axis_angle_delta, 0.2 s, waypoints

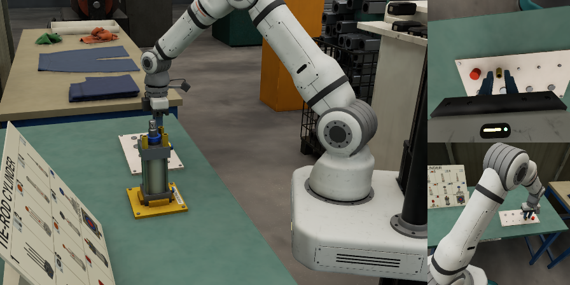R 578 -259 43, 1 0 -100, -44 90 0, 23. Base. Camera 229 1040 573, 12 -91 -39, -99 -14 1

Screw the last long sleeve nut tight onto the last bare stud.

position: -0.1 0.0 -0.2; rotation: -0.53 -0.74 0.41 0.1
